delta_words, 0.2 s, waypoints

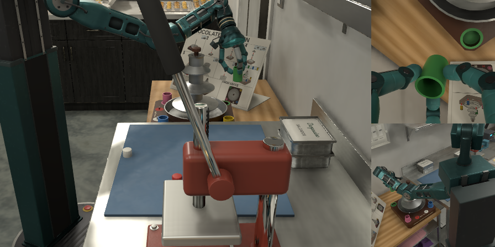R 193 477 1478, 23 97 -8, -20 13 97, 31, tips 0 -25 152, 20 12 152, -21 12 153. Base. Camera 1458, 0 43 90, 100 0 0

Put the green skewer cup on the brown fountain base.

R left 20 down 40 away 30 cw 9 close 15t499510496i493495497m510489495 B500500500
